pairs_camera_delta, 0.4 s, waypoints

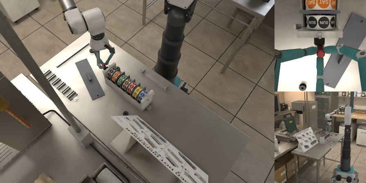R -172 -141 1092, -1 49 87, -94 29 -17, 12, tips 0 -12 199, 12 7 199, -11 6 199. Base. Camera 998, 1 -48 -88

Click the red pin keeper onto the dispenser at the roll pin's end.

position x=+0 y=+4 z=+10 rotation rx=-2.0 ry=+0.1 rz=-0.1 grip=-12 thumb thumb_x=+0 thumb_y=+6 thumb_z=-2 index index_x=-9 index_y=-5 index_z=-3 middle middle_x=+9 middle_y=-5 middle_z=-3 | base forward=+0 left=+0 turn_left=+0.0
